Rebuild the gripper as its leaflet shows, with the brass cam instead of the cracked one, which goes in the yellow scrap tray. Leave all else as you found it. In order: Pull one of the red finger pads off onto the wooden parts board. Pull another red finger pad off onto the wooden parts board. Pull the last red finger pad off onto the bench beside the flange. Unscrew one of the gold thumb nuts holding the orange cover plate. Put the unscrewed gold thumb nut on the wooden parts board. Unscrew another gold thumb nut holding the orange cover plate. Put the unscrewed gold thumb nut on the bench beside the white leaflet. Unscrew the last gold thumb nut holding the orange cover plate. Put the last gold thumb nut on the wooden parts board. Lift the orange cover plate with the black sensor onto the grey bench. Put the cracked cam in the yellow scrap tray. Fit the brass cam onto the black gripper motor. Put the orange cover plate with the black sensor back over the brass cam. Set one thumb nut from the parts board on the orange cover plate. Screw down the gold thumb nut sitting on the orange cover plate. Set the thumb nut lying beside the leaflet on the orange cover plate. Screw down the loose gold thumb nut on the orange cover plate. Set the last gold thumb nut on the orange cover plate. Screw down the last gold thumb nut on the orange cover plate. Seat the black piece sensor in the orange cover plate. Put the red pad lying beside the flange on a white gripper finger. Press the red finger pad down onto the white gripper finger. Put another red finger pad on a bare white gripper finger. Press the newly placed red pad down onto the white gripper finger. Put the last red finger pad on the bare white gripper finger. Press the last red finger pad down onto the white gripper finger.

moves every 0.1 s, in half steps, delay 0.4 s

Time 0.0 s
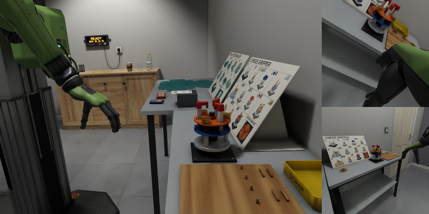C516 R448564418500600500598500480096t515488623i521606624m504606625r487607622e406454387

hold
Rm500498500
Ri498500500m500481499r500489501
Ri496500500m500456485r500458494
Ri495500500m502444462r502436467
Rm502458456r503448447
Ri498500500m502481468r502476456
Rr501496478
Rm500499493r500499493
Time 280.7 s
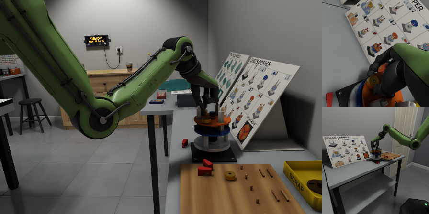C516 R531557426502600497583500556002t502535624i528559625m507545575r490540567e460540371

Rt511509497i494491497
Rt510510497
Rt506500500i498500500
Rt504498500i499502500
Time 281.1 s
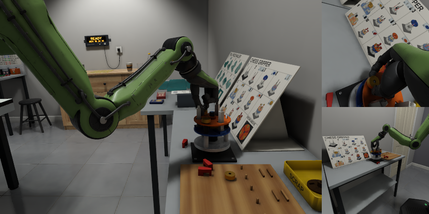C516 R531557426502600497583500556007t506532624i523563626m507545575r490540567e460540371

Rt502496500i499504500
Rt499497499i501503499
Rt492499500i506501500
Rt486503500i512497500
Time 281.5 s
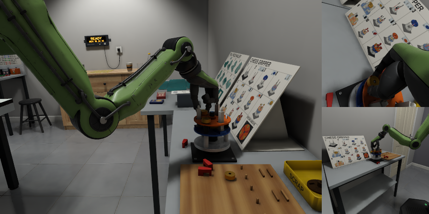C516 R531557426502600497583500556010t515529625i515565626m507545575r490540567e460540371

Rt484507500i514494500
Rt490508500i510492500
Rt498509499i502492499
Rt506510499i496490498
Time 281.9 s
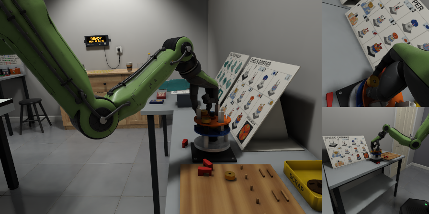C516 R531557426502600497583500556015t512526624i519568625m507545575r490540567e460540371

Rt509510499i494490497
Rt509506500i495493498
R500500500
Rt509506499i495494498
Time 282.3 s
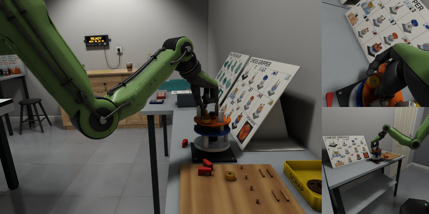C516 R531557426502600497583500556004t500534624i530560625m507545575r490540567e460540371

Rt511506498i495494497
Rt512506498i494494497
Rt512507498i493493497
Rt512508497i493492497
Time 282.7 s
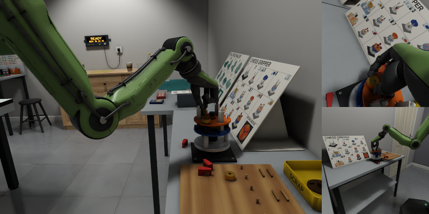C516 R531557426502600497583500556002t502535625i527560626m507545575r490540567e460540371

Rt511510497
hold
Rt504499500i499501500
Rt503496500i499504500
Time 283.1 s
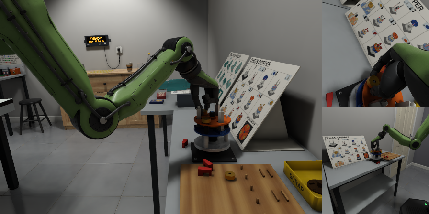C516 R531557426502600497583500556008t509531625i520564626m507545575r490540567e460540371

Rt501496500
R500500500t495497500i503502500
Rt488501500i510499500
Rt484505500i514495500
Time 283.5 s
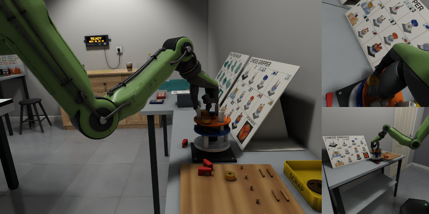C516 R531557426502600497583500556011t516529625i516566626m507545575r490540567e460540371

Rt487508500i513493500
Rt495509499i505492499
Rt503510499i498491498
Rt508511499i494489498
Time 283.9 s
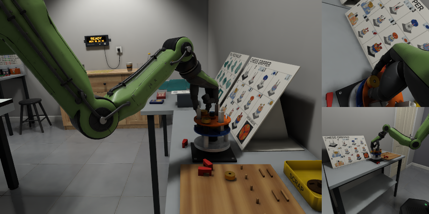C516 R531557426502600497583500556013t506527625i524567626m507545575r490540567e460540371

Rt509507500i495492499
Rt509506499i496493498
Rt509506499i495494497
Rt510506499i494494497
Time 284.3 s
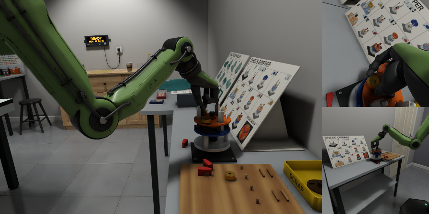C516 R531557426502600497583500556001t501535624i529559625m507545575r490540567e460540371

Rt511506498i493494497
Rt512507498i494494497
Rt512508497i494492497
Rt512509497i495491497
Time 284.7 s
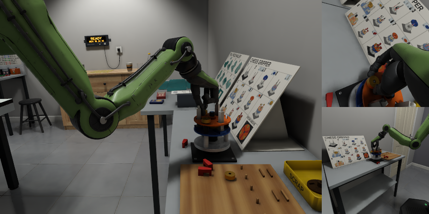C516 R531557426502600497583500556003t503534624i526560626m507545575r490540567e460540371

hold
Rt506500500i498500500
Rt504497500i499503500
Rt503496500i499505500
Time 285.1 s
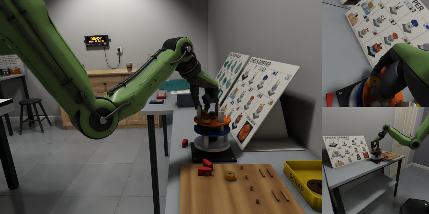C516 R531557426502600497583500556009t511530624i518564626m507545575r490540567e460540371

Rt498497499i501503499
Rt491499500i508501500
Rt485504500i513496500
Rt485507500i514493500
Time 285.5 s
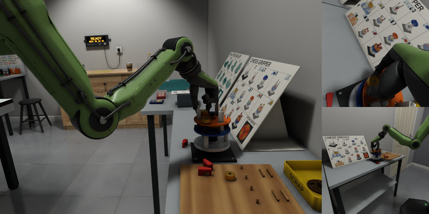C516 R531557426502600497583500556012t516528625i515566626m507545575r490540567e460540371

Rt491508500i508492500
Rt500509500i501491499
Rt507511499i495490498
Rt509510499i494490497
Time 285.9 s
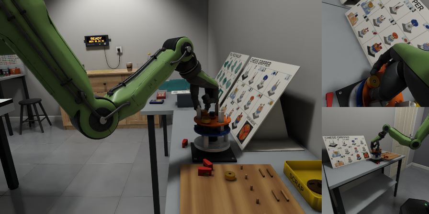C516 R531557426502600497583500556013t505528625i525566626m507545575r490540567e460540371

Rt509506499i495494498
Rt509505499
Rt510505499i495494498
Rt511505498i494494497
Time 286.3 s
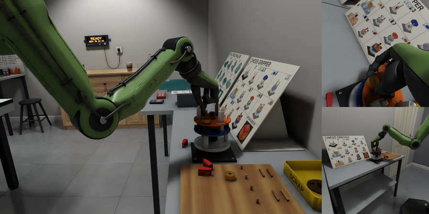C516 R531557426502600497583500556001t501536624i529558625m507545575r490540567e460540371

Rt512506498i493495497
Rt512507498i493494497
Rt512508498i494492497
Rt512509497
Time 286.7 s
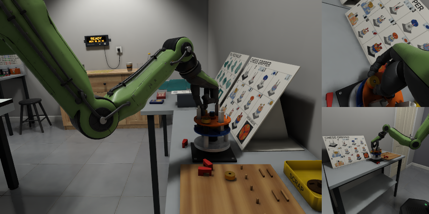C516 R531557426502600497583500556003t503534624i526560626m507545575r490540567e460540371

hold
Rt506498500i498502500
Rt504496500i498505500
Rt502496500i499505500
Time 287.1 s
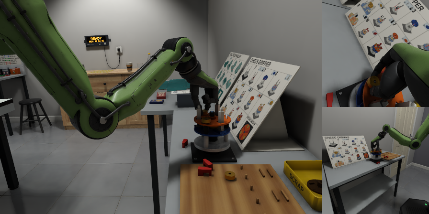C516 R531557426502600497583500556008t509530624i517563625m507545575r490540567e460540371

Rt495498500i505502500
Rt488502500i512498500
Rt485506500i515494500
Rt488508500i511492500
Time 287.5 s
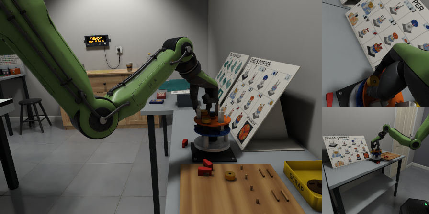C516 R531557426502600497583500556013t516527624i515567625m507545575r490540567e460540371

Rt496509500i503492499
Rt504510499i497491498
Rt508511499i494490497
Rt509506499i495493498
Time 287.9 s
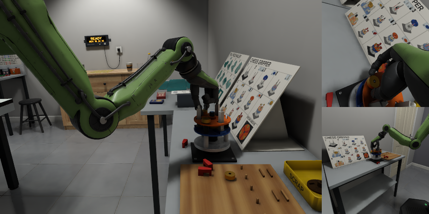C516 R531557426502600497583500556010t503529624i528565626m507545575r490540567e460540371

hold
Rt509505499i495494498
Rt511505499i495495498
Rt513505498i494495497
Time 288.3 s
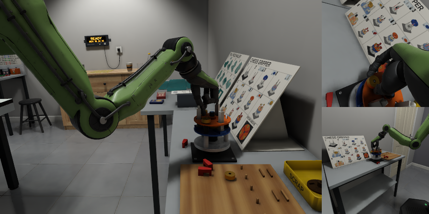C516 R531557426502600497583500556000t502536624i528558625m507545575r490540567e460540371

Rt514506498i494494497
Rt514507498i494494497
Rt513508498i494493498
Rt513509498
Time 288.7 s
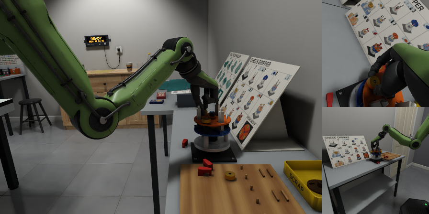C516 R531557426502600497583500556003t503534624i525560625m507545575r490540567e460540371

Rt509499500i496502500
Rt508496500i498504500
Rt506496500i499504500
Rt498498500i503503500
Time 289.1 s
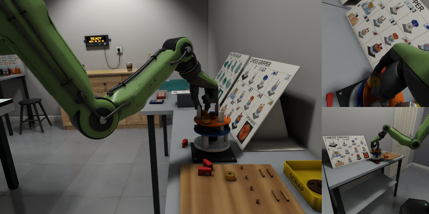C516 R531557426502600497583500556008t508531624i517564625m507545575r490540567e460540371

Rt490500500i509500500
Rt485505500i514496500
Rt485507500i513493500
Rt493508500i507492499
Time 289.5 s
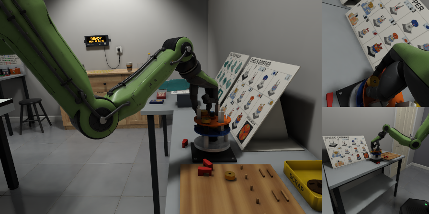C516 R531557426502600497583500556015t516526624i515568626m507545575r490540567e460540371

Rt501510499i499491498
Rt508511499i495489497
Rt510507500i495492498
Ri495493499
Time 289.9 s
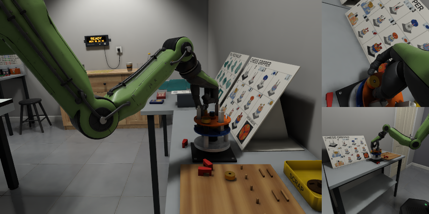C516 R531557426502600497583500556008t500531624i530564626m507545575r490540567e460540371

Rt510506499i495494498
Ri494494497
Rt511507498i494494497
Rt511507497i493494497
Rt512508497i493493497
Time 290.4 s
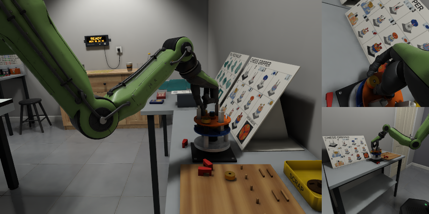C516 R531557426502600497583500556002t502534625i528559625m507545575r490540567e460540371

Rt512509497i494492497
Rt511510498
Rt509509498i499491498
Rt508506499i499495499
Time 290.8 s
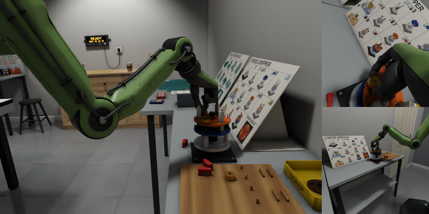C516 R531557426502600497583500556006t505532624i523562625m507545575r490540567e460540371

Rt508499500i499502500
Rt507495500i498505500
hold
hold
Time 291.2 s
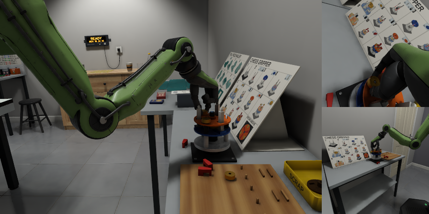C516 R531557426502600497583500556009t509530624i516564626m507545575r490540567e460540371

Rt499499500i500501500
hold
Rt500501500
Rt500500501m500499500
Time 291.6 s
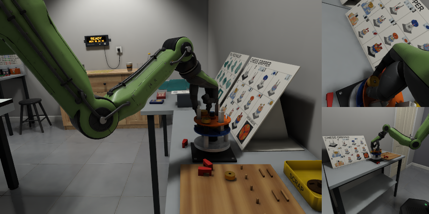C516 R531557426502600497583500556015t516526624i515568626m507545575r490540567e460540371

Rm500499499r500501499
Rt499499500
Rt499498500i500502500
R500502500
Rt500498500
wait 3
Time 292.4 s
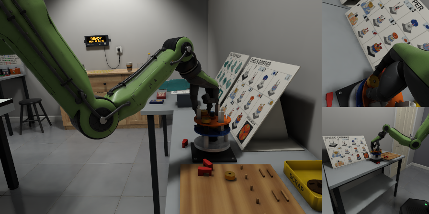C516 R531557426502600497583500556017t515524625i515570626m507544574r490541566e460540371

Rr499499500
R500502500
hold
Rr500500501
R500504500
hold
R500500500500500500500
hold
Rr501501500
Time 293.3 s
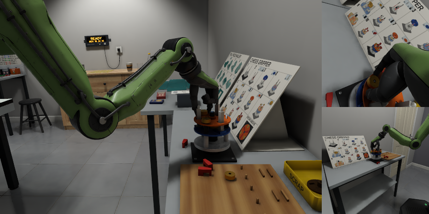C516 R531557426502600497583500556019t515523625i515571626m507544574r490540566e460540371

hold
hold
hold
Rt500504500i500495500m499500500
Rt500506500i500494500r499500500
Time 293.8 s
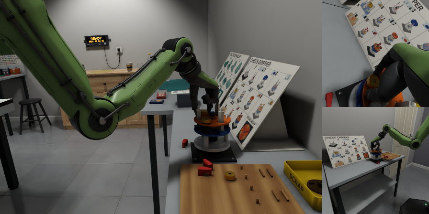C516 R531557426502600497583500556019t515523625i515571626m507544574r490540566e460540371

Ri500493500
Rt500505500i500493500
Rt500501499i500496499
Rt500506498i501492497m500500499r500500499
R498504500t501511497i502488496m500500497r500500497
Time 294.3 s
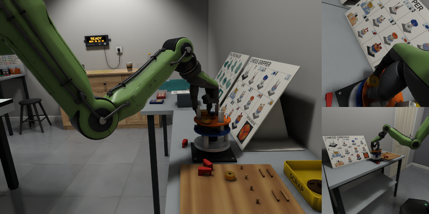C516 R531557426502600497583500556013t515527625i515567626m506544574r490540566e460540371

Rt501513497i502486496
Rm500500497r500500497
R500504500m500500497r500500497
Rm500500497
Rm500500497r500500497
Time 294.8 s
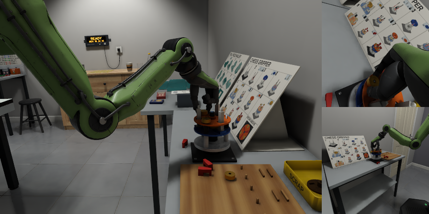C516 R532557426502600497583500556011t515528624i515565625m506544573r490540565e460540371

hold
Rm500500497r500501497
hold
hold
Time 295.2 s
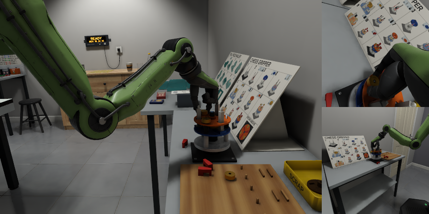C516 R531557426503600497583499556010t515529624i515565625m506544569r490540561e460540371

Rm500500497r500501498
hold
hold
hold
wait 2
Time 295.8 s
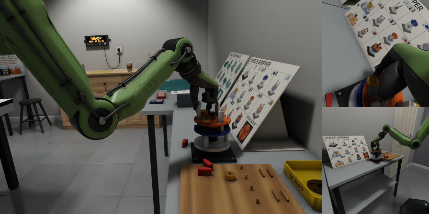C516 R532557426503600497583499556010t515529624i515565625m506544565r490542558e460540371

hold
R500500500500500500500
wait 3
Rt501508498i502491498r500501500
Rt500502500i500498500r500501500
Rt500499500i500501500r500499500
Rt500497500i500502500r500499500
Rt500496500i500503500
Rt500496500i500504500
Ri500504500
Ri500504500
hold
hold
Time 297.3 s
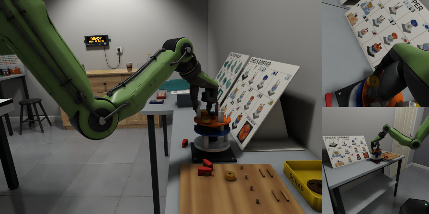C516 R532557426503600497583499556014t515526624i515567626m506544563r490542556e460540371

R500496500
R500484500
R500470500i500499500m500499503r500499502
R500456500m500500506r500499505
R500442498m500500506r500499507
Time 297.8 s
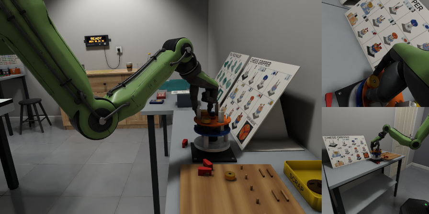C516 R532557426503600497583499556019t515523624i515571626m506544563r490542556e460540371

R503422492498502500500m500500506
R503416482500506500500m500500505r500499505
R506440468502518500500m500499504
R508476452506528502500m500500502r500500502
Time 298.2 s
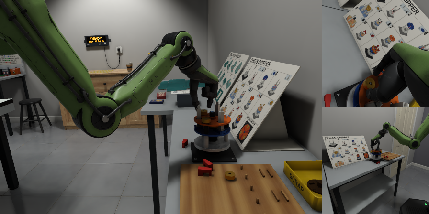C516 R531552426503600497583499556019t515523624i515571626m506543566r490541558e462539372

R510506443506532502500m500500502
R511524437506534502500
R511536433506536502500
R511540431506536500500
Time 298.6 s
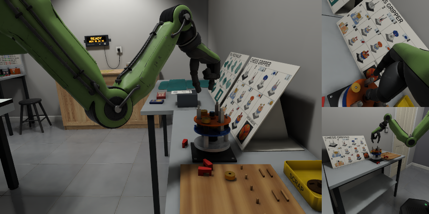C516 R532536421503600498588499548019t515523624i515571626m506543573r490540565e469536371

R511540431506536500500
R511540431506536500500
R511542431506536502500
R511542431504536502500
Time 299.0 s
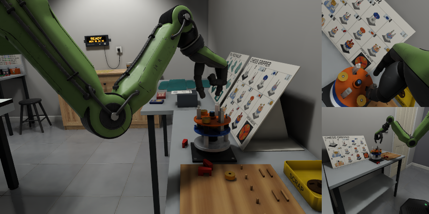C516 R534540409501600502596498528019t515523624i515571626m506543574r490540566e469538361

R511542433504536500500
R509544434506536500500
R508548442508536503500
R508556450506530502500
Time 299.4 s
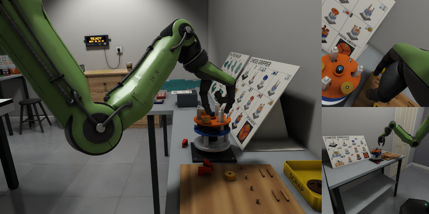C516 R536549395501600506600498501019t515523624i515571626m506543574r490540566e466539346

R507572460502510500500
R504580470498494498500
R501570482498488498500
R501548492498490498500
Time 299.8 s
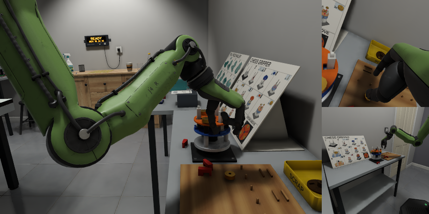C516 R538559382502599510597501475019t515523624i515571626m506543574r490540566e464538334

R500524498
R500508502500498500500
hold
hold
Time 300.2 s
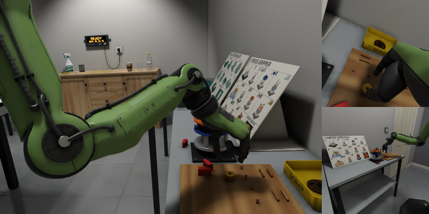C516 R539574375503599511596500474019t515523624i515571626m506543574r490540566e459538328

R500508500500498500500
R498520498500494500500
R498526498500494500500
R498522500500496500500
